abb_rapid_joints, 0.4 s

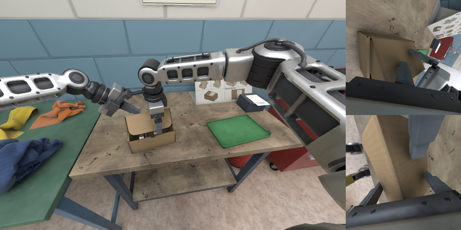R joints 101 17 -103 87 94 -78 -26, 491 -35 123, 13 1 -99, 99 7 14, 108. L joints 98 36 -104 85 134 -48 35, 519 37 160, 5 -72 -69, 5 -69 72, 0. Torso joints 413. Base. Head -13 39. Camera 123 -20 446, 75 -18 -63, -23 -97 0
T_ROB_R: MoveAbsJ [101.4,17.4,-102.9,86.7,94.5,-77.8,-25.6], vmax, fine, tool0;
T_ROB_R: g_MoveTo 108.2;
T_ROB_L: MoveAbsJ [97.8,36.2,-104.0,84.9,134.0,-48.4,34.5], vmax, fine, tool0;
T_ROB_L: g_MoveTo 0.0;
Set_torso [412.7];
Set_base [0.0,0.0,0.0];
Set_head [-13.5,39.4];

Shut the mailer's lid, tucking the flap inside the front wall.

T_ROB_R: MoveAbsJ [99.7,14.7,-104.7,79.7,94.3,-75.7,-29.8], vmax, fine, tool0;
T_ROB_R: g_MoveTo 107.8;
T_ROB_L: MoveAbsJ [97.8,36.8,-104.4,86.5,133.6,-47.5,35.1], vmax, fine, tool0;
Set_base [0.1,0.0,0.0];
Set_head [-13.4,39.4];
